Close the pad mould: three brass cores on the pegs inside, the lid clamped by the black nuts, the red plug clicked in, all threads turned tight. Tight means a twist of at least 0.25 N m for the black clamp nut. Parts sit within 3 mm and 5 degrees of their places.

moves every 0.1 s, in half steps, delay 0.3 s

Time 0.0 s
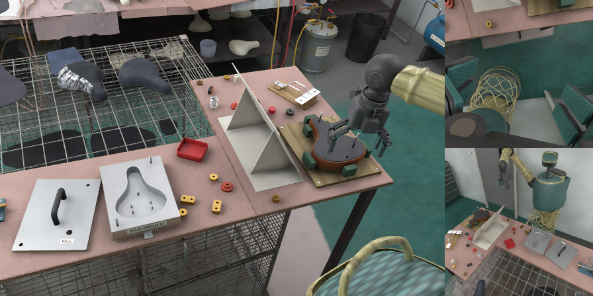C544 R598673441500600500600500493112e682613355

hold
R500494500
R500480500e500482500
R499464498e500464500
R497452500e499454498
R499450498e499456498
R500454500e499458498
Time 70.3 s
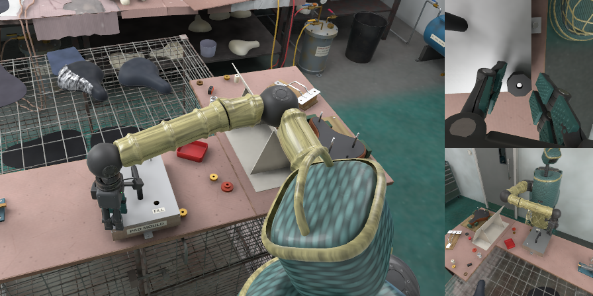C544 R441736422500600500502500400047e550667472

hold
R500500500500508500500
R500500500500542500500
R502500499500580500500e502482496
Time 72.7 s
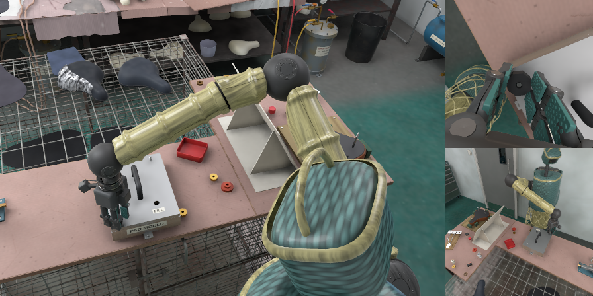C544 R442736421500600500553500585032e547630454

R497496503503612500500
R497496503503610500500e482446439
R497496503502610499500
R497496503502610499500e477448427
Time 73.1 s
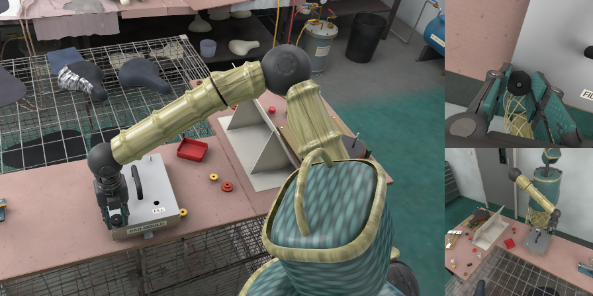C544 R442736421500600499596500528032e545621447

R497494503502610499500
R497494503502610499500e472452419
R498494501502610499500e472458419
R498494501502610499500
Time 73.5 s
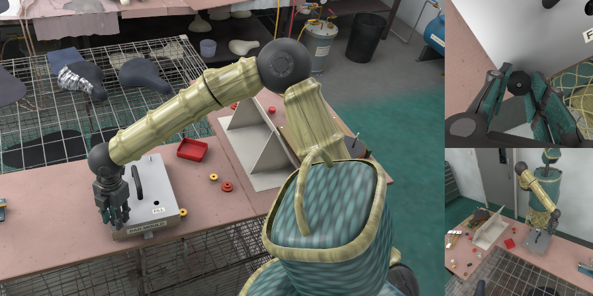C544 R442736421500600499585500447031e540611433

R498494501502600499500
R498494501502560499500
hold
R498492501500504500500
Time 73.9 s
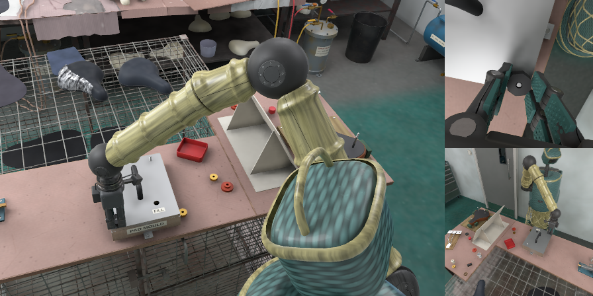C544 R442737421499600500510500401031e532600411

hold
R498492501500502500515
hold
R498496501
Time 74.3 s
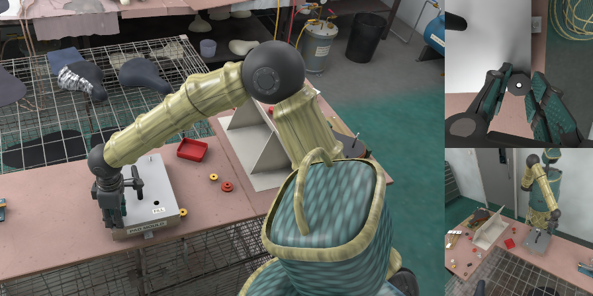C544 R442737421500600500502500400031e531599408

hold
R500502500500488500500
R502500499500452500500
R502500499500414500500e524522564
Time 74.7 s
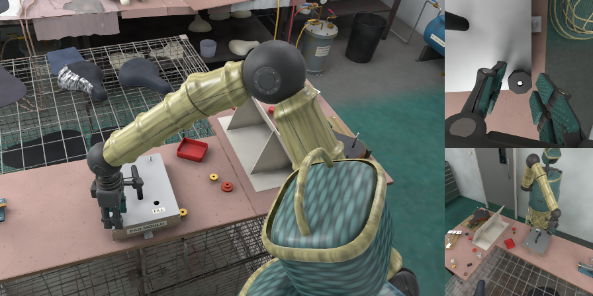C544 R441736422500600500501500400047e531599408

R500500500500400500500e529530579
R500502500502398499500e527536580
R500500500500398500500
R500500497500396500500e525542571
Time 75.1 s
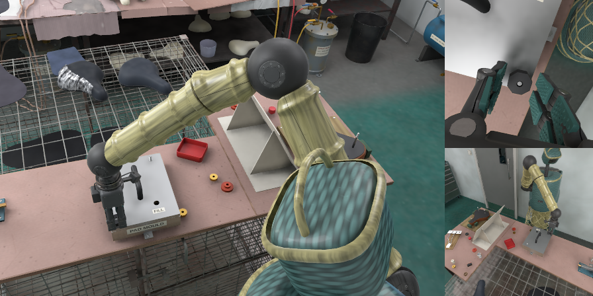C544 R441736422500600500544500410047e534601415

R500500500500398500500
R500502500500398500500e518548564
R499500498500396500500
R500502500500396500500e516550558
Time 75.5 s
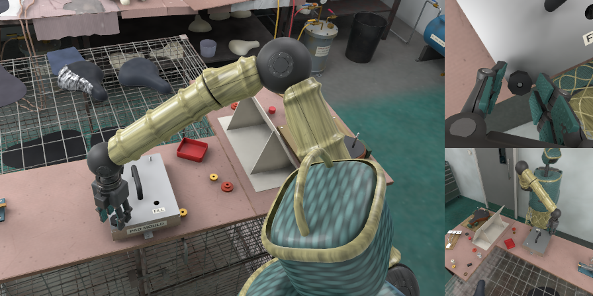C544 R441736421500600500595500468047e540609432

R502500499500398500500e516552555
R500500500500408500500
R500500500500446500500e505528524
R500500497500482500500
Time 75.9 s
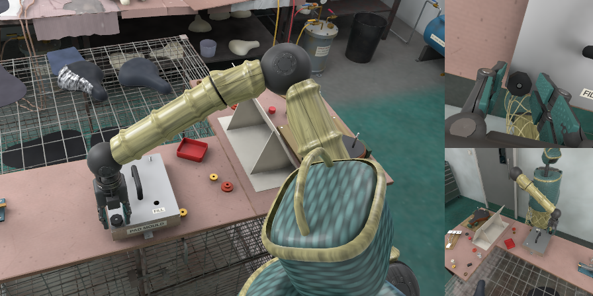C544 R441736422500600500590500544047e544620445

hold
R500500500500500500500
hold
hold
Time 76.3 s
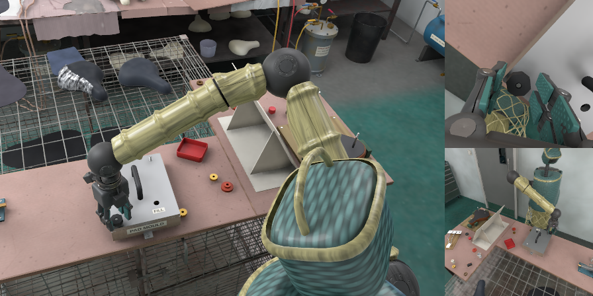C544 R442736422500600500570500572047e546626451

R499500498500500500476
hold
hold
hold
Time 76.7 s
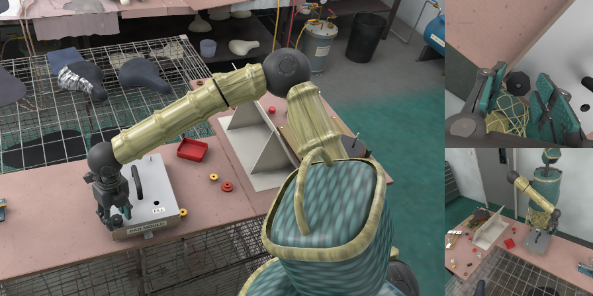C544 R441736422500600500569500572042e546626451

R500500500500508500500
R500500500500532500500
R500500500500558500500e492474475
R499500498502570499500
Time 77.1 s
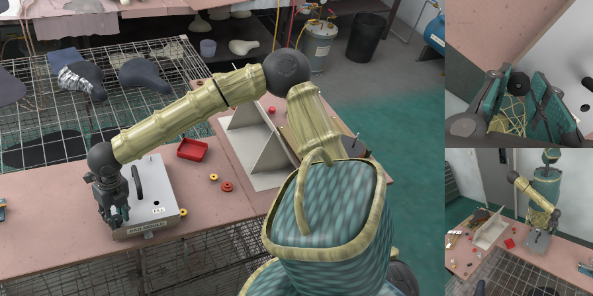C544 R441736422500600500570500571032e546626451

R499500498500566500500e490470467
R497500500500542500500
hold
hold
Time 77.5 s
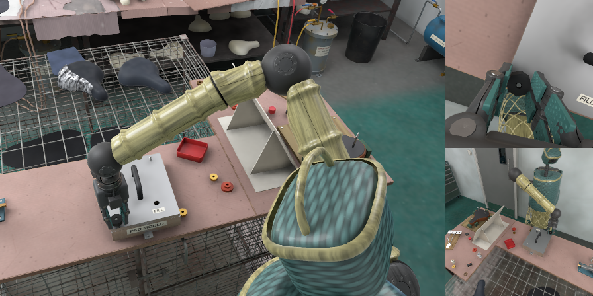C544 R442736422500600500594500535031e544620445

R498500501500508500515
hold
hold
hold
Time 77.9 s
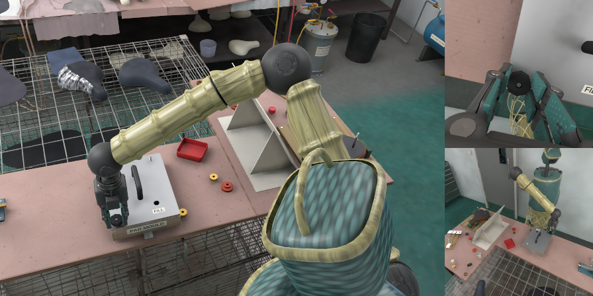C544 R442736421500600500596500530033e544619444

hold
hold
R500474503
R504448510500496500503e523484502
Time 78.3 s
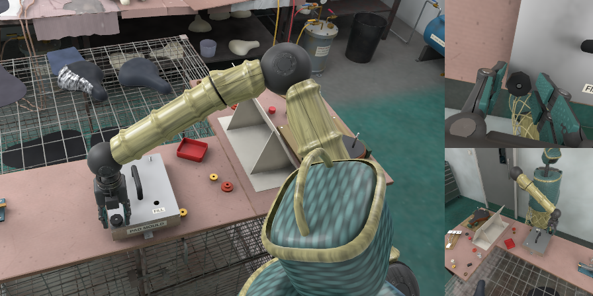C544 R441736422500600500596500527046e544619444

R513436534500486500500e543490519
R525442563500476500500e556502534
R541454581500470500500e571508542
R556462586500468500500e581510544
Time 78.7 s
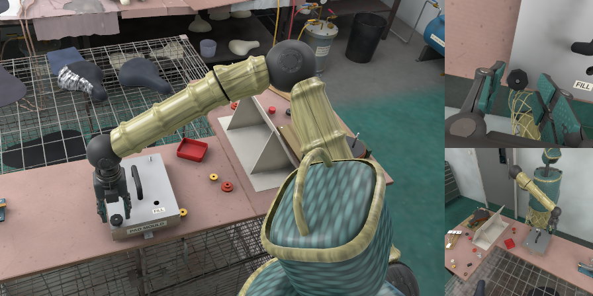C544 R443727425500600500595500532050e549617445

R567464583502468499500e585510540
R568464578502470499500e587510536
R568464576500470500500e586510532
R570462577499470498500e586512529
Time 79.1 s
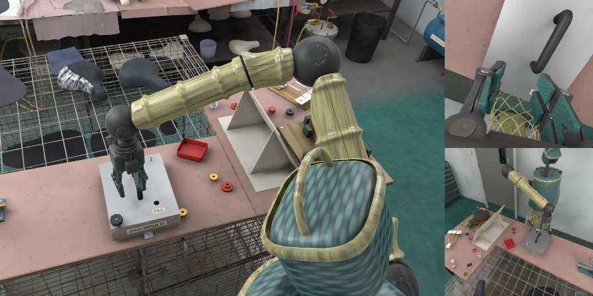C544 R454717443499600500585500553049e567618454

R571462576500470497500e583514526
R571462576502470499500e582514521
R570462574502470499500e581514517
R571462573502470499500e577516515
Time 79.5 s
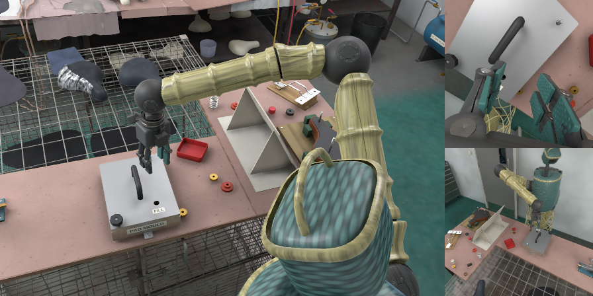C544 R468710458499600499572501569049e582620460

R571462573500468500500e574518512
R571462576500468500500e572518509
R571460576502470499500e566518506
R571460573500470497500e562518504
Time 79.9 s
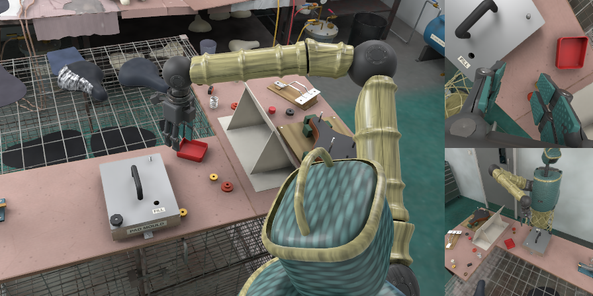C544 R483702474499600500554500584049e600624464

R571462573500470497500e558518503
R570462574502470499500e555518502
R570462574500470500500e551518501
R571462573500468500500e547516499
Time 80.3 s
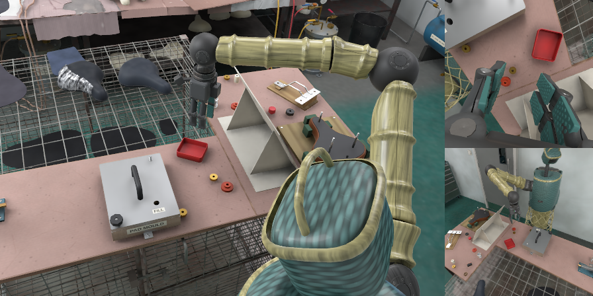C544 R500693491500600499533501594049e616628465

R571466573502470499500e543518500
R571468576502470499500e538518501
R573474577502470499500e535520501
R575482578502470499500e533520501
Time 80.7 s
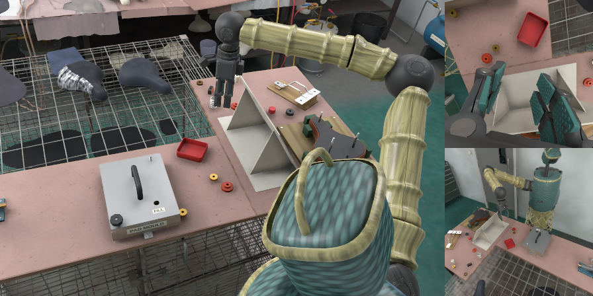C544 R516685507499600499510501599049e627633466

R575492578502468499500e530522501
R575500578502468499500e527524503
R575510578502470499500e525526505
R576520575502470499500e524530506
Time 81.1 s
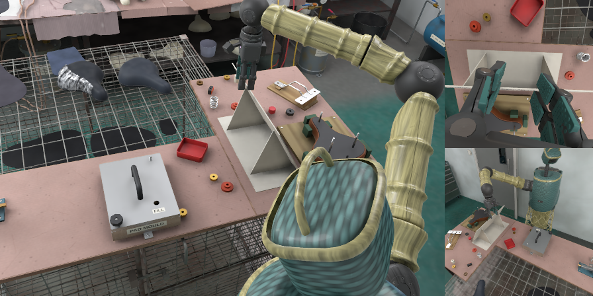C544 R534680526500600499484501599049e637638466

R571534573502470499500e522534507
R569544570502470499500e521534509
R565554566503468500500e521536509
R561564561501468502500e519538507
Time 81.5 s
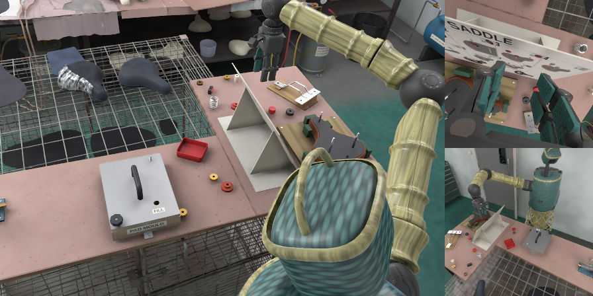C544 R549683541500600499464501593049e641643467

R557572556502470499500e515538508
R554578553502470499500e514540509
R552582550502470499500e514542509
R550582549503470500500e512540508
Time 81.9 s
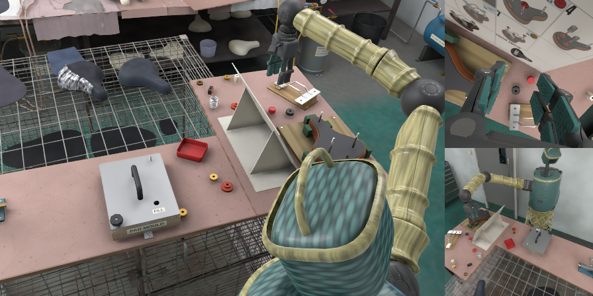C544 R565698557500600499441500581049e646653469

R549584547503470500500e508538509
R548586546502470499500e504542510
R543582540500470500500e502540509
R535576534501474502500e501538510
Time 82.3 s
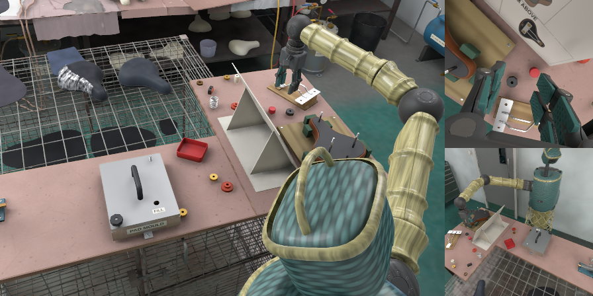C544 R577716568500600500424500565049e648662471

R525566526503478500500
R517554517502482499500
R507538508502490499500
R503524503502496499500
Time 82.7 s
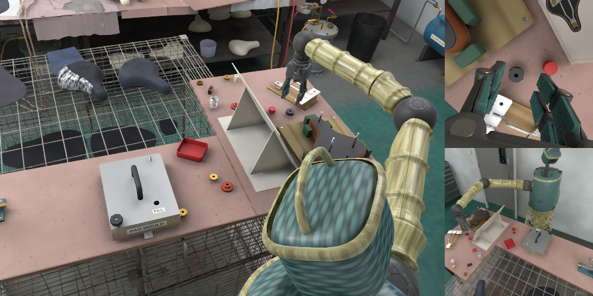C544 R585732576500600499413500550049e648669473

R500512500
hold
hold
hold
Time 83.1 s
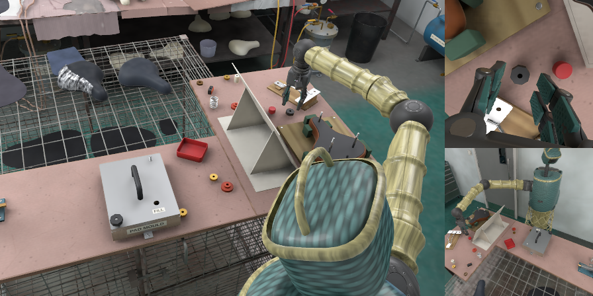C544 R587740578500600500410500544049e648673474

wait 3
R497496497
hold
R499498498
hold
R499502498500502500500
